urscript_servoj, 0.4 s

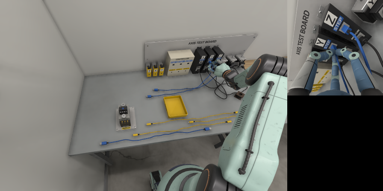R joints 41 58 79 122 51 37, 663 -392 971, 96 1 -28, -28 1 -96, 1, tips 0 -7 145, 6 5 146, -9 5 146. Torso joints 299. Base. Head -8 54. Camera 38 200 1542, 59 -8 -81, -14 -99 0
servoj([0.7187, 1.0056, 1.3837, 2.1320, 0.8907, 0.6444])
rq_move(254)
set_thumb([0.000, -0.007, 0.145])
set_index([0.006, 0.005, 0.146])
set_middle([-0.009, 0.005, 0.146])
set_torso([0.299])
set_base([0.000, 0.000, 0.0000])
set_head([-0.1400, 0.9401])

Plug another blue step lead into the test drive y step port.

servoj([0.7105, 1.0136, 1.3664, 2.1351, 0.8787, 0.6501])
rq_move(250)
set_thumb([0.000, 0.000, 0.140])
set_index([-0.006, -0.003, 0.136])
set_middle([0.004, -0.002, 0.136])
set_base([0.000, 0.000, 0.0009])
